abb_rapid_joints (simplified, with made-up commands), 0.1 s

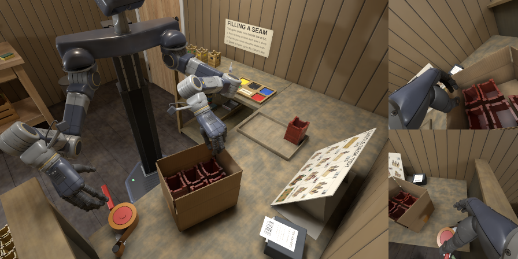R joints 32 64 -15 75 53 -107 14, 572 -261 302, -17 49 -86, 99 9 -14, 96, tips 15 -12 123, 21 106 124, 4 107 125, -13 107 122, -29 105 102. L joints 29 76 -66 95 34 -95 60, 588 132 273, 15 4 -99, -97 -18 -16, 16, tips 15 -31 124, 24 -62 125, 6 -62 125, -10 -40 66, -22 -39 59. Torso joints 612. Base. Camera 1048 -147 862, -67 31 -67, 44 90 -3
T_ROB_R: MoveAbsJ [32.2,63.8,-15.0,74.5,52.7,-107.2,14.2], v10, fine, tool0;
T_ROB_R: g_MoveTo 96.0;
T_ROB_R: Set_thumb [15.0,-12.1,122.9];
T_ROB_R: Set_index [21.3,105.9,124.1];
T_ROB_R: Set_middle [3.8,106.8,125.3];
T_ROB_R: Set_ring [-12.5,106.9,121.7];
T_ROB_R: Set_little [-28.5,104.8,102.0];
T_ROB_L: MoveAbsJ [28.8,76.3,-66.1,95.4,33.8,-94.9,59.8], v10, fine, tool0;
T_ROB_L: g_MoveTo 16.2;
T_ROB_L: Set_thumb [15.1,-30.9,124.0];
T_ROB_L: Set_index [23.8,-62.2,125.4];
T_ROB_L: Set_middle [6.2,-62.0,125.0];
T_ROB_L: Set_ring [-9.8,-40.1,65.7];
T_ROB_L: Set_little [-21.6,-38.7,59.3];
Set_torso [611.5];
Set_base [0.0,0.0,0.0];

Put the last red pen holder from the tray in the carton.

T_ROB_R: Set_thumb [14.8,-12.2,123.4];
T_ROB_R: Set_index [21.2,105.6,124.0];
T_ROB_R: Set_middle [3.8,107.5,125.6];
T_ROB_R: Set_ring [-12.6,106.7,121.8];
T_ROB_R: Set_little [-28.0,104.5,102.4];
T_ROB_L: MoveAbsJ [38.6,75.0,-65.6,99.7,36.3,-92.8,55.1], v400, fine, tool0;
T_ROB_L: g_MoveTo 16.9;
T_ROB_L: Set_thumb [15.1,-30.9,123.9];
T_ROB_L: Set_index [24.4,-62.3,125.7];
T_ROB_L: Set_middle [6.2,-62.1,125.0];
T_ROB_L: Set_ring [-9.8,-40.4,65.7];
T_ROB_L: Set_little [-21.4,-38.7,59.4];
Set_base [0.0,0.1,0.0];
